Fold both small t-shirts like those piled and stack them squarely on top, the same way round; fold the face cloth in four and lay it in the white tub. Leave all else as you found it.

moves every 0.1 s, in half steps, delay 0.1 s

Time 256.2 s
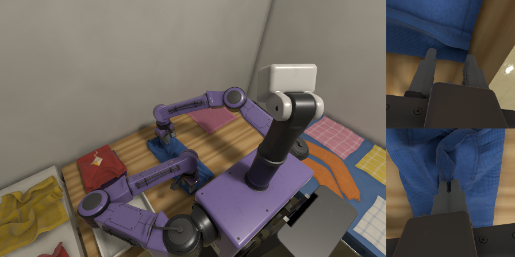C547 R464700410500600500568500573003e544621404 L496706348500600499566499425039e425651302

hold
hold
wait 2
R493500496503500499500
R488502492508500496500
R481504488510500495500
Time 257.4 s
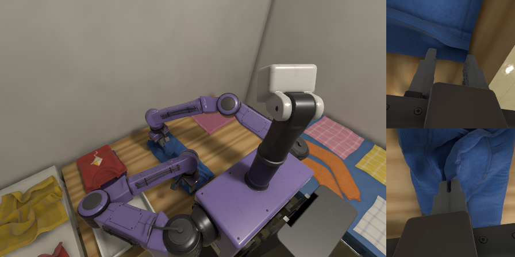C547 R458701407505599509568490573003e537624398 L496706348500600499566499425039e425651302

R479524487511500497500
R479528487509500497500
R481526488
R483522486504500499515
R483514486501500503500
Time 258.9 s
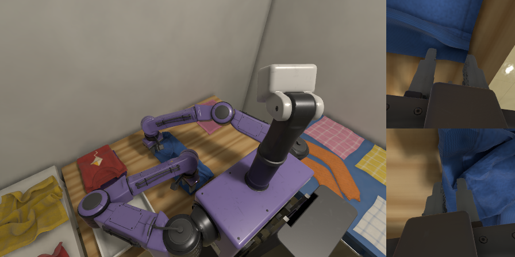C547 R449708400496600504568500574019e531631393 L496706348500600499566499425039e425651302

R509442499500492500500
R511438499500490500500e517466514
R515444498499490497500
R521458500498488499500
R531470501500486500503
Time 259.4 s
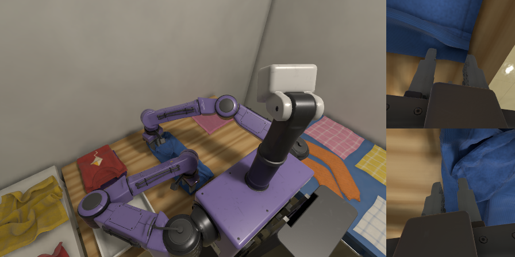C547 R451696399496600503563500578021e535623396 L496706348500600499566499425039e425651302

R547478504500482500500
R563482507501478498500
R579484510499476497500
R591484511499472497500e579462556
R600486510499468497500e589466557
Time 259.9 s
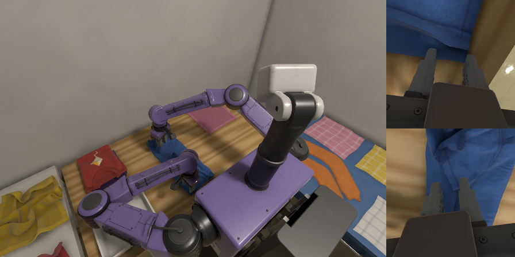C547 R464692401496600503550500586024e547614404 L496706348500600499566499425039e425651302

R606488508499466497503e594472554
R608490504499464497500e596476548
R608492502499462497500e596482542
R601492498499460497500e589488536 L500500500
R594494493499458496500e583494530
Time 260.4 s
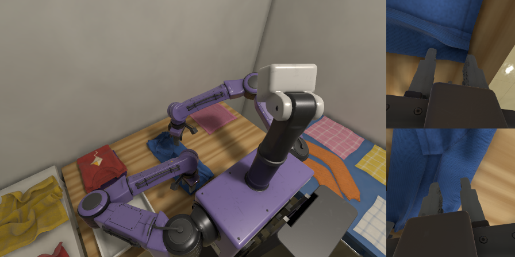C547 R483690402495600501529500596027e563610413 L496706348500600499566499425039e425651302

R582496484499458496500
R572498478499456496503
R559500470499456496500
R551502463501456498503
R546506458501458498500e527506508
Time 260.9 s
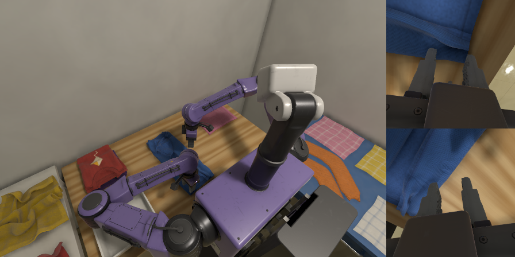C547 R499689398497600500499500600031e577609417 L496706348500600499566499425039e425651302

R546510453501458498500e522508509
R547512450499460496500e519510508
R547514450499460496500e517508507
R548516448501462498500e513508504
R545518449501462498503e511508505
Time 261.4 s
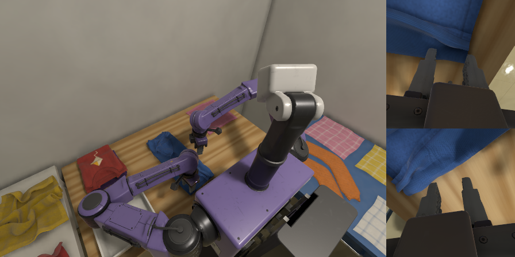C547 R509692387499600500467500594031e583610419 L496707348500600499566499425039e425651302

R543520450501466498500e508510507
R541522454501468498500
R536524457501472498500
R533524460500474500500
R528524465498478499500
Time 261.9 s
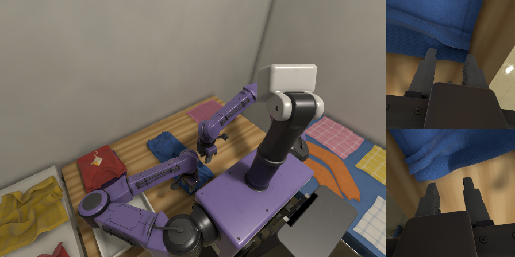C547 R517696378500600500448500585034e584612420 L496706348500600499566499425039e425651302

R523524472498480499503
R519526479500484500500
R514528481500488500500
R511530485500490500500
R509532486501490498503e485524508
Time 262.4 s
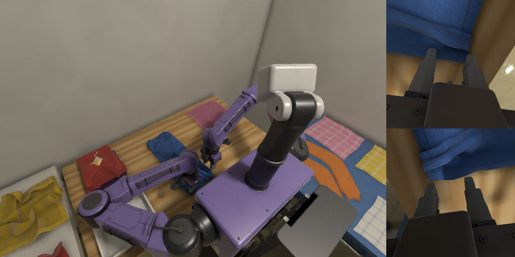C547 R521702372500600500437500578037e582614421 L496706348500600499566499425039e425651302

R507532490500492500500e484522504
R504526493500494500500e488518505
R503518497
R501508498
hold
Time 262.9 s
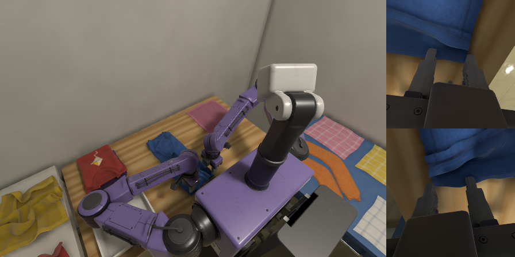C547 R522706371500600500434500575040e580617422 L496706348500600499566499425039e425650302

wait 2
R501508498 L503510499
R499518497 L503518499
R499528496 L503528497
R497530495500500500497 L503532499502500501500e503526497
R497530495500500500497 L503532499e504530495
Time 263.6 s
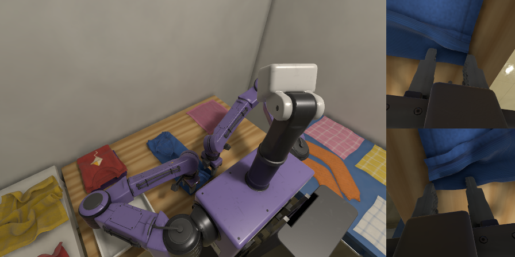C547 R522709371500600500434500575040e579619422 L496709348500600499566499425039e426652302

R497528495 L503530499
R499524497 L503524499
R499518497 L501518498
R497510501 L500510500
R497508501500498500494 L497508501500500500492
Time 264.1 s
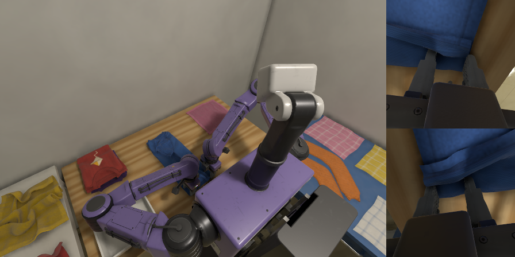C547 R522714370500600500434500575037e576621422 L497714347500600500566500425038e426656301

R496508505 L496508505
R496508505500500500495 L494508506500500500490
R494508506 L491508508499500502496
R494508506500500500494 L491508508499500502497
R493508508 L491508508
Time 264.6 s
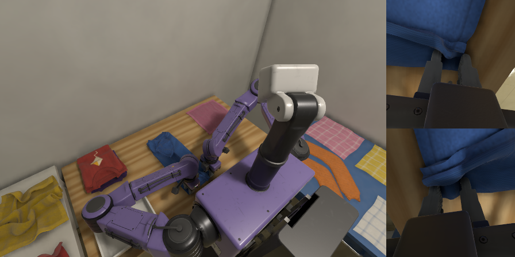C547 R521714370499600500434499575022e576621422 L496714348500600500566500425027e426656301

R496508507499500497495 L491508508499500502493
R493508508 L491508508
R494508506499500497494e501512504 L491508508500498500495
R493508508500500500500 L491508508
R496508507500500500496 L491508508500498500495
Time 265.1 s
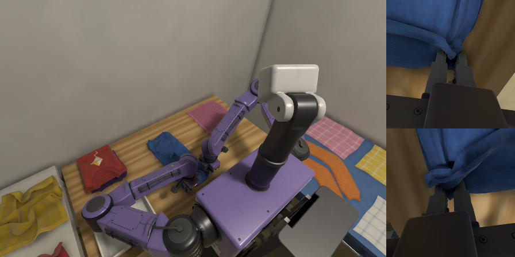C547 R520714371500600500434500575013e576622422 L495714349500600500566500425014e426656301

R493508508 L491508508
R493508508500500500496 L491508508499500502496
R493508510 L491508508
R495508509 L492508506
hold
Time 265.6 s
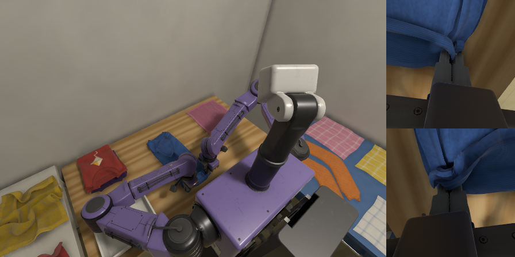C547 R519714372499600500434500575006e576623422 L495714350500600500566500425005e426656301

L494508505
R498508506501500498490 L494508505500500500490
hold
R499508504
hold
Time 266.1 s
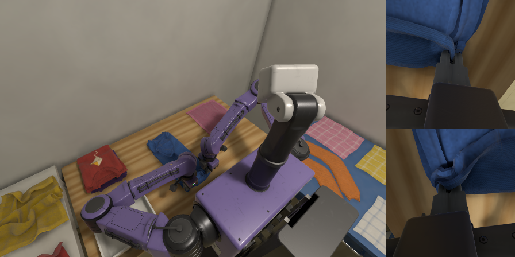C547 R519714373500600500434500575004e576623422 L494714350501600500566500425004e426656301

hold
R496502505 L494502505
R496494507 L494494506
R493484510 L491484510
R490474514 L488476513
R488466513 L487466515e497482501
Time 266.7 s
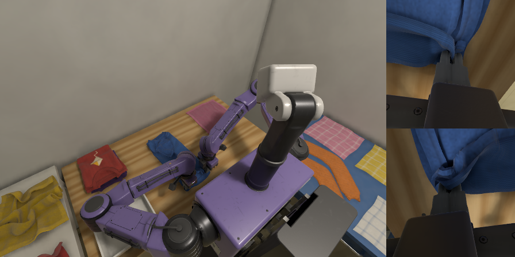C547 R518712374500600500434500575004e577621422 L493712352500600500566500425004e426654301

R485462514 L486462517e499480504
R482458517 L483458520e499478504
R478454523 L478454525e496472501
R475450528 L474450530e496470501
R471446533 L471446533e496468501
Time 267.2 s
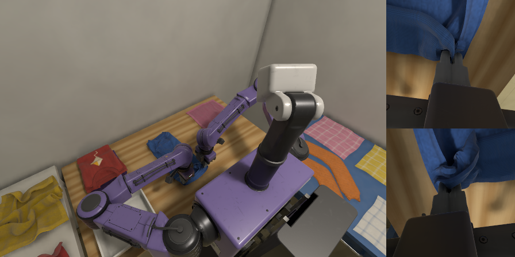C547 R514703378500600500434500575004e579617421 L489703356500600500566500425004e425649301

R467444538 L467442538e497468503
R464442541 L465442539e501466509
R462444543 L464444543e503468511
R462448541 L462448543e501470509
R460448542 L461446545e501474511
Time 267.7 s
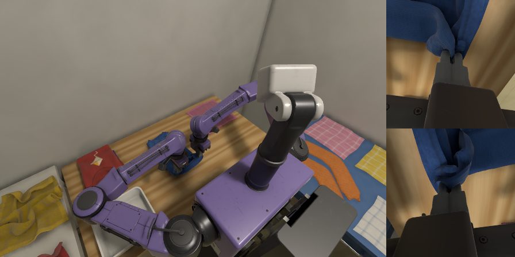C547 R507692386500600500434500575004e580613420 L482692364500600500566500425004e425642303

R459448544 L459448544
R457448545 L459448546
R456450547e485494493 L458450548
R456456549e483498495 L457454550
R456464549e478502495 L457462550
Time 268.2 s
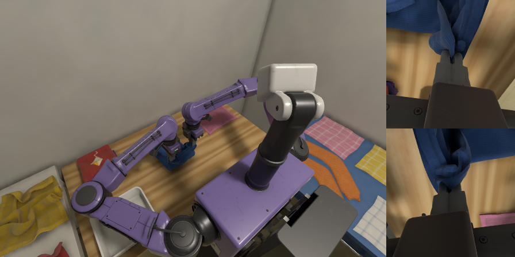C547 R499682395500600500434500575004e578611419 L474682373500600500566500425004e426638305

R455476551e474506496 L456476549
R456490549 L456490549
R455504551 L453506550
R455518551 L454518553e509520524
R454528553 L454528553e511528526
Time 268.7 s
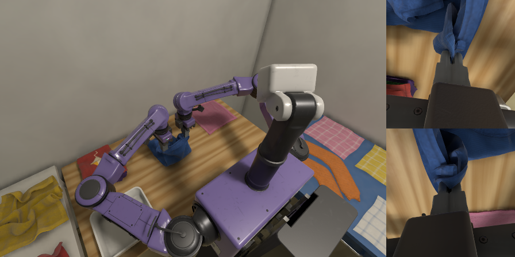C547 R489679406500600500434501575004e571613418 L464679384500600500566499425004e428637310

R453536550 L454536553e511532526
R453540550 L455540551e513534525
R456542549 L456544549
R459544546 L459542546
R462542543 L462542543
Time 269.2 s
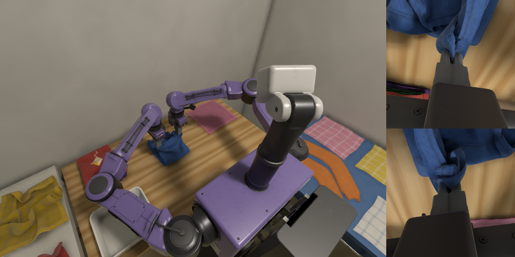C547 R480687417501600500434501575004e563621417 L455687395501600500566499425004e430643315

R462544541 L464544541
R462546541 L464548541e519532527
R462550541 L464550541e521532527
R465550539 L465550539e521532525
R469550534 L468548536e521526525
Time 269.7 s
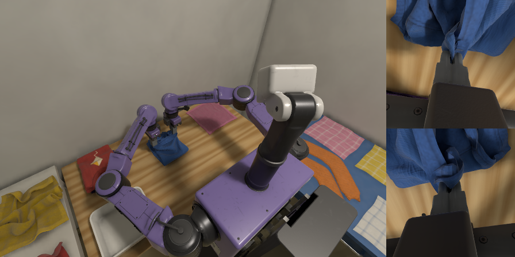C547 R472697425501600499434501575004e554628414 L448697403501600499566499425004e434649321

R472546531 L471544533e521524525
R475538526 L477538526
R481530519 L483530522
R488518511 L490520512
hold
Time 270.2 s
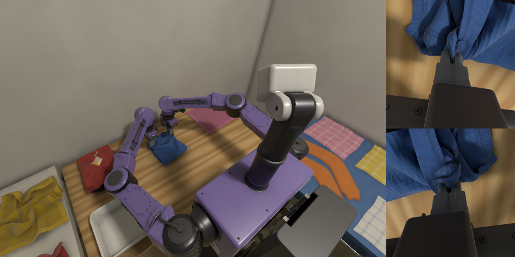C547 R467704430500600500434501575004e548635411 L443704409500600500566500425004e438652325

R499502502
hold
L498500499
hold
R499500502500500500516 L497500501499500502516
L499500502
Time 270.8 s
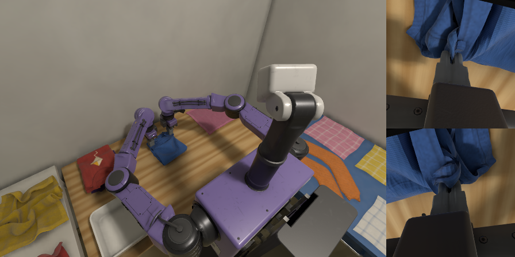C547 R467705430500600500434500575004e547635411 L443705409500600500566500425004e438653325

R497502501501500503500 L499500502501500503500
R497504503 L499502504
R496504505503500503500 L496504505504500501500
R494504506 L496504507504500501500
R491504508505500504500 L493504510505500504500
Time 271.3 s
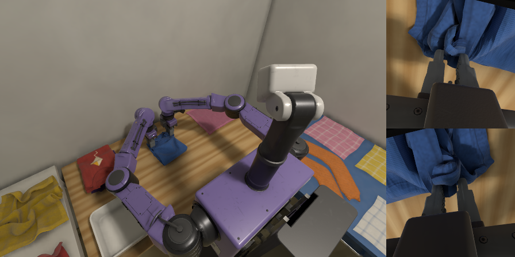C547 R467705431499600501434499575020e547636411 L442705409499600501566501425020e438653325

R488504513506500506500 L487504515506500506500
R481504519508500507500 L481506519508500509500
R478504525510500509500 L478506525510500509500
R475506528510500509500e488516492 L475504528510500509500
R474506530512500510500 L474504530512500510500
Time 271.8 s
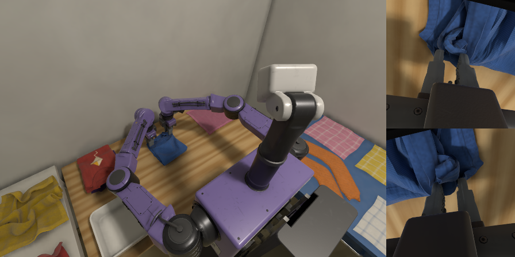C547 R463706435495600506434492575020e546637410 L439706413494600506566508425020e439653326

R475504528510500509500 L477502528512500510500
R478502525510500509500 L480504525510500507500e507508504
R484500518506500506500 L484500518506500506503
R490496512505500504500 L491496510
R496482505503500503506 L497482503503500503504
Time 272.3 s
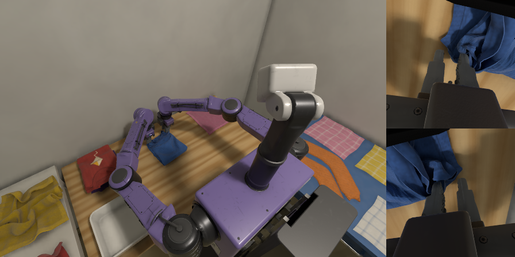C547 R459707439489599512434484574020e544639408 L435707418489599512565516426022e441654327

R500462500502500501500 L500462500
R503444497500500500504 L503444497502500501504
R506434494 L504434493e492474500
R507442492500500500500 L507442492500500500503e492478498
R510458488 L509458490e492486493
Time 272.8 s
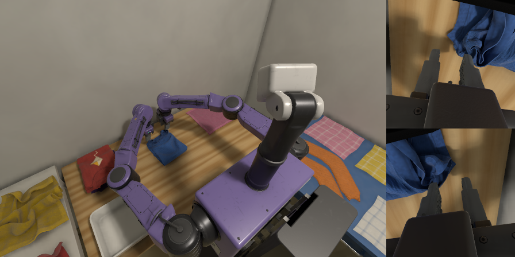C547 R459700440489598513435483574030e545634409 L435699418488598514565518426030e439650327

R515478484500500500504 L515478484e488492490
R522490475 L522492475498500499500e485500481
R531498466 L532498464e479504473
R541500456e547478529 L541500454e475504465
R550502446499500497500e554478529 L548502446498500499504e473504460
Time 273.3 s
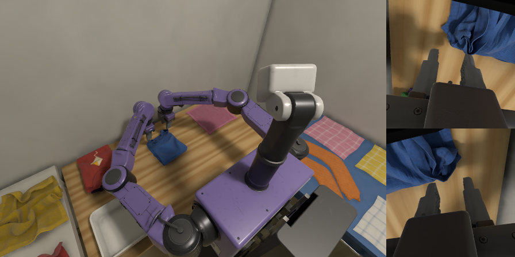C547 R463694435488598513435482574034e552628413 L439694414488598513565518426033e436649322

R555502437 L554502439e472502456
R557502436499500497503 L557504436499500497504e474500461
R558502434 L558504434e476498461
R557502436498500499500 L557504436e480498464
R554504441 L554504439497500497500e483498467
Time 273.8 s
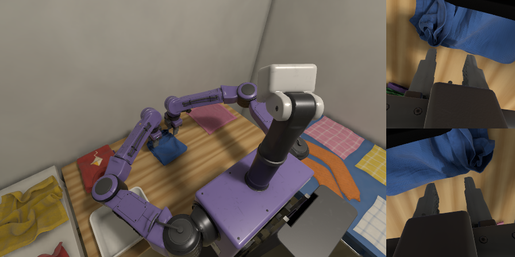C547 R474695423489598513435483574037e563623418 L450694401489598513565518426038e430649314

R548506448496500499503 L548506448e487496475
R541508456 L541508456e490502478
R533514462 L535516463498500499503
R529522467 L531524468
R526532470 L528534471
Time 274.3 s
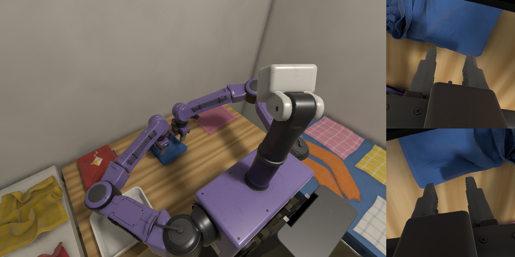C547 R482696413489599512435484574040e569620419 L458696392489599512565516426040e428649310

R525540472 L525540474
R522542477501500498504 L522542477500500500503
R517538480 L516538482
R510528486 L512528487
L506516494
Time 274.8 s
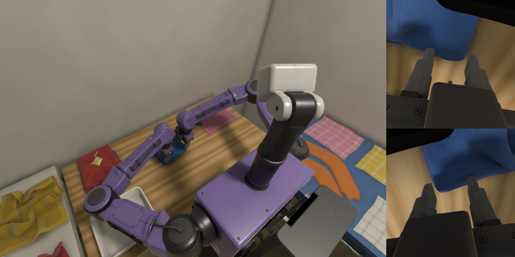C547 R487704408490599512434484574044e570621420 L464704386489599512565516426044e427653307

R503506497
R502502501
hold
hold
hold
hold
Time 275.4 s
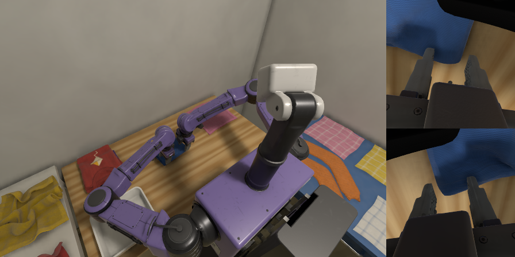C547 R488705407490599512434484574044e570621420 L464705386489599512565516426044e427653307

R500508500e501512503 L501508498e501510496
R500518500 L499518497e503520497
R499528502 L499528497e502522494
R499532502 L498532499
R499530502 L498532499
R500528500 L501526498
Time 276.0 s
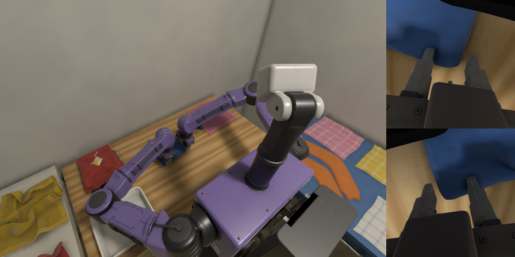C547 R488710407490599512434484574044e569625421 L464710386489599512565516426044e428656306

R500524500 L500522500501500498500
R500520500 L501520498
R500514500 L500516500
R500510500 L500512500
R499506502 L499506502
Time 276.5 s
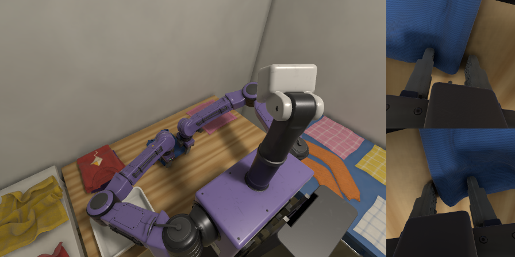C547 R488714407490599512434484574044e568626421 L464714385490599512565516426044e428658306

R497504503499500502494 L497504503498500499494
hold
R494502505498500499494 L494502505498500499494
R496502505 L494502505
R496502505499500497490 L494502505500500500490
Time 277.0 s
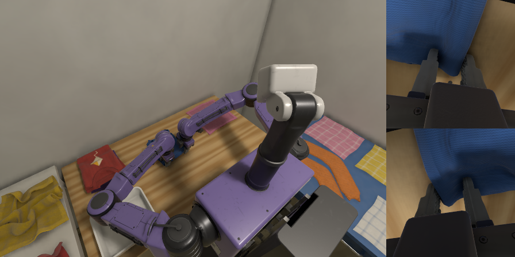C547 R487714408489599512435484574033e568627421 L463714386490599512565515426033e428658306

R496502505500500500490 L494502505500500500490
R496504505500500500496 L496502505500500500497
R494504505 L494502505
R494504505500500500492 L496502505498500499492
R494502505 L494502506
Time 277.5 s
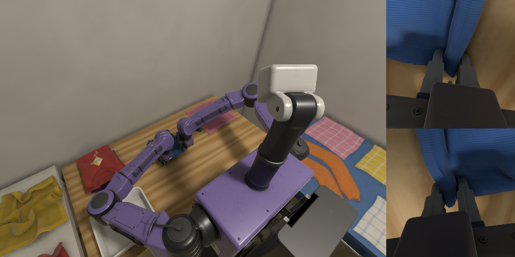C547 R486714409489599512435484574015e567627421 L463714387490599512565516426015e428658306

R496504505498500499495 L494502506498500499495
R496504507 L492502506
R496504507499500497494 L494504506499500502494
R496504507 L494504506499500502494e502506501
R496506507 L494504505e502506501
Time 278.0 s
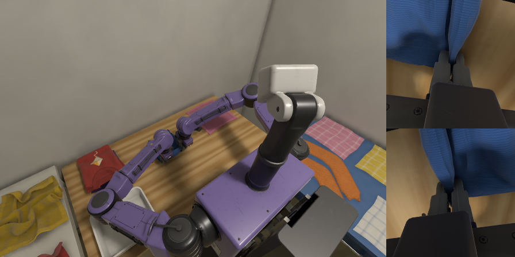C547 R486713410489599511434484574009e567627421 L462713388490599512565516426007e429657307

Le502506501
L497504503
R499506504
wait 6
R499498504 L497498503499498497500
R498492506499500497500 L494490505
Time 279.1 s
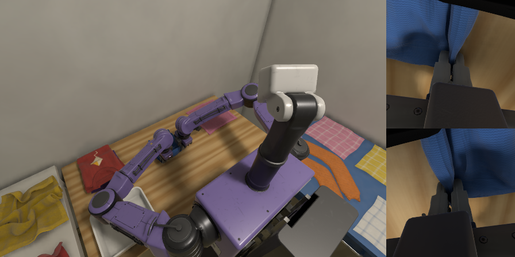C547 R485713410489599511434484574008e566627420 L461713388490599512565516426007e429658307

R495480509497500497500 L493480508497498497500
R495472511495500496500e502498501 L491472510495500496500
R493462510495502496500 L491464510495500496500
R493458510495502496500 L490456512495500496500
R490454514495500494500 L490454514495500496500e502480513
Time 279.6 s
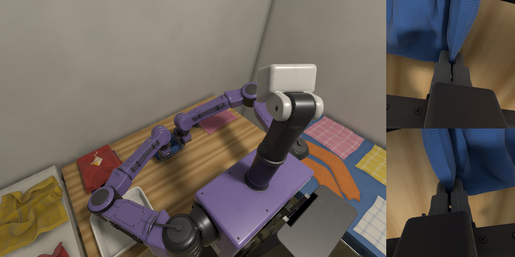C547 R484709412491599509434487574008e567626420 L460709390492599509566512426007e429655309

R486450517495500494500 L486448517495500496500e504478516
R481444521495500494500 L483446520495500494500e505476518
R478438525495500496500 L480438523495500494500e506466523
R475434526495500496500 L478434525495500496500e506466521
R476432524495500496500 L476432524495500496500
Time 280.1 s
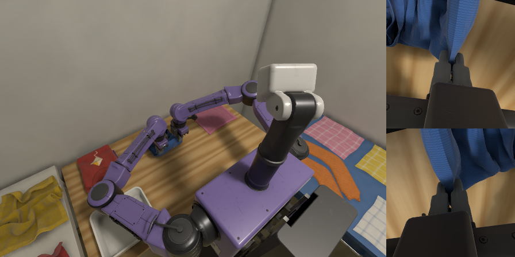C547 R481697416495600505434493575008e564622418 L457697394496600506566507425007e430649313

R479430521 L478430523495502496500
R485432514497502497500 L480430517
R489430507497502497500 L484430512497502497500
R492430500497504497500e491476487 L485430508497502497500e507464513
R494430494497504497500e491476487 L486430506497504497500e507466511
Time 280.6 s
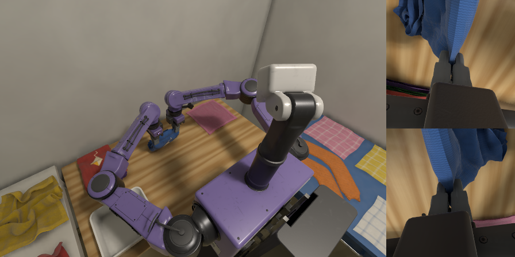C547 R477683419497600502435497576008e561617415 L452683398498600502566503425007e431640317

R492430493497506497500e490476484 L484430504497508497500e506466508
R492430491497508497500e489472482 L484430499499510497500e506464506
R491430489499510497500e488470479 L484430497498510499500e508462502
R491432487499512497500 L483432495498510499500e506464502
R490434486498512499500 L485436493498512499500
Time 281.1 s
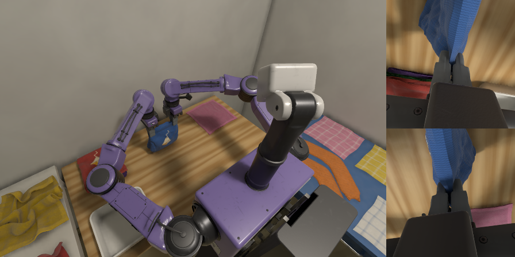C547 R475670418499600500438499578008e560613413 L449670398500600501562501421007e432634318

R491438482498514499500 L487440488498514499500
R493440475500516500500 L489442482500516500500
R500444460500518500500 L492442472500516500500
R505444449500518500500 L494442465500518500500
R511446438500520500500 L496444459500520500500
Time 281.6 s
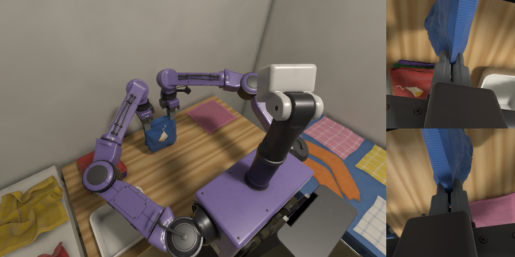C547 R474657414500600500446500584008e558606408 L447657396500600500554500416007e433627316

R512448433500520500500 L499450456500522500500e489478469
R511454430500522500500 L500456454500522500500
R511462430500522500500e509466478 L500462454498522499500
R512468428498522499500 L500468452498522499500e490472457
R512472428498522499500 L500472452498522499500
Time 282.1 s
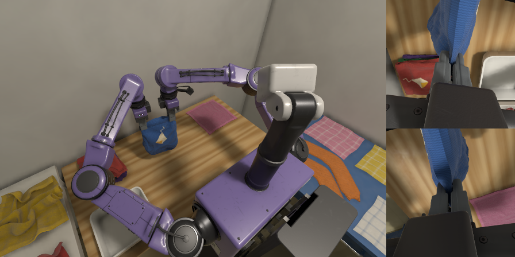C547 R476646399499600501461499592008e560596402 L446646386500600500539500408007e430621308

R511474424498522499500 L501474448500522500500
R510478421500524500500 L502476446500522500500
R510480421500522500500 L503480444500522500500
R511484424500522500500 L503484449498522499500e492484451
R509488436498518499500 L505488456498518499500
